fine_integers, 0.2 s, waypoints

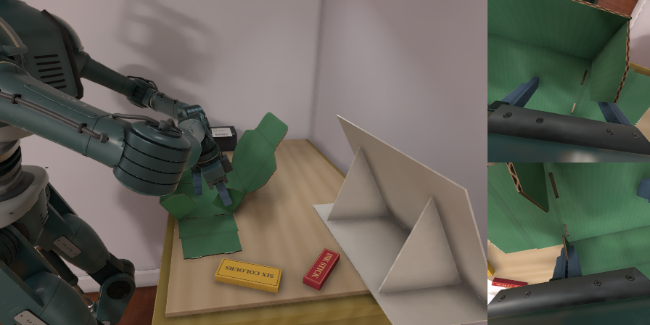R 465 -73 839, 34 -2 -94, 4 100 0, 2. L 409 116 807, 1 0 -100, 4 100 0, 110. Base. Camera 321 -760 1237, 24 89 -39, 96 -27 0
46497,-7303,83902,603,27889,-124,178,40940,11551,80672,643,31334,-13,10989,0,0,0

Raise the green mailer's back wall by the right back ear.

45593,-7241,82161,337,26996,-160,0,40985,11645,79370,365,31382,-16,11000,4,10,2
